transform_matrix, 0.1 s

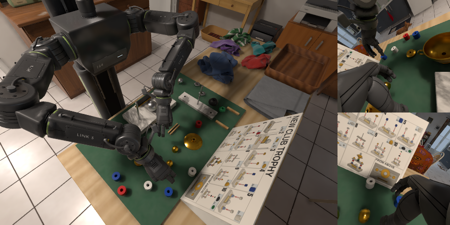R 664 -182 90, 3 29 -96, 99 -13 -1, 54, tips 12 6 105, 20 73 106, 5 73 105, -8 34 55, -18 33 50. L 524 -63 81, -1 1 -100, -71 71 2, 60, tips 13 -3 104, 20 -76 105, 5 -76 106, -8 -34 55, -18 -33 50. Base. Camera 777 -321 657, -39 47 -79, 74 67 3
right matrix: 0.127 0.991 0.029 0.664 0.949 -0.130 0.288 -0.182 0.289 -0.009 -0.957 0.090; gripper: 0.054; thumb: 0.012 0.006 0.105; index: 0.020 0.073 0.106; middle: 0.005 0.073 0.105; ring: -0.008 0.034 0.055; little: -0.018 0.033 0.050
left matrix: -0.706 -0.708 -0.013 0.524 -0.708 0.706 0.010 -0.063 0.002 0.016 -1.000 0.081; gripper: 0.060; thumb: 0.013 -0.003 0.104; index: 0.020 -0.076 0.105; middle: 0.005 -0.076 0.106; ring: -0.008 -0.034 0.055; little: -0.018 -0.033 0.050
base: 0.000 0.000 0.000

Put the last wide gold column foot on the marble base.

right matrix: 0.222 0.973 0.069 0.706 0.931 -0.233 0.282 -0.219 0.290 0.002 -0.957 0.065; ring: -0.008 0.034 0.056; little: -0.018 0.033 0.049
left matrix: -0.705 -0.710 -0.003 0.545 -0.710 0.705 0.003 -0.133 -0.001 0.004 -1.000 0.067
